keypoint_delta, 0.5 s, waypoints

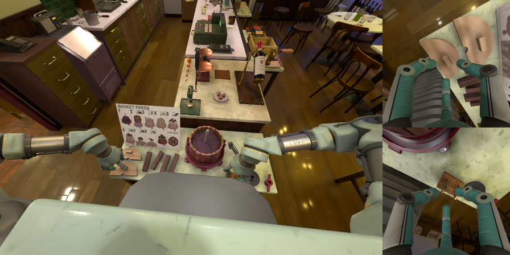R 204 631 198, 0 100 0, 100 0 -9, 41, tips 0 -28 146, 25 14 146, -25 14 147. L -353 662 247, 1 100 0, 2 0 100, 47, tips 0 32 147, 27 -16 146, -27 -16 146. Base. Head 5 54. Camera 1388, 0 81 58, 100 0 0

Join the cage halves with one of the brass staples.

R498526500510500499490500501t500505500i495497500m505497500 L500499499500500506499501497t500500500i500500500m500500500 B500500500
